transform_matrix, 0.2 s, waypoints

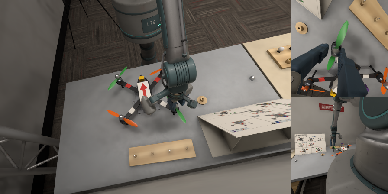R 663 -176 118, 0 0 -100, 6 -100 0, 32. Base. Camera 846 -328 684, -45 10 -89, 45 89 -12
matrix: 0.998 0.057 -0.003 0.663 0.057 -0.998 -0.004 -0.176 -0.003 0.004 -1.000 0.118; gripper: 0.032
base: 0.000 0.000 0.000

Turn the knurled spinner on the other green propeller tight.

matrix: 0.919 0.395 -0.009 0.668 0.395 -0.919 -0.009 -0.175 -0.012 0.005 -1.000 0.117
base: 0.000 0.001 0.000
